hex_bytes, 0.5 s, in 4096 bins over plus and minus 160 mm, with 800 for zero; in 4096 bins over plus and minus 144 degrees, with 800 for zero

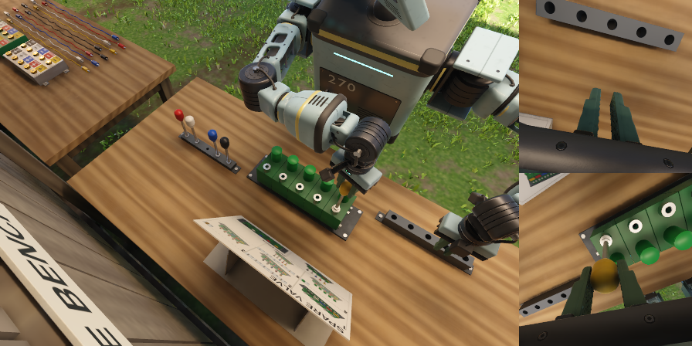R 210 668 356, 2 100 0, -62 2 78, 30. L 451 733 212, -1 100 0, 80 1 -60, 14. Base. Camera 904, -3 85 52, 100 3 0

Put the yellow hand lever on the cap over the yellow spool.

80A7ED8037FF803B4AFFF800800800800800800DF0800800800
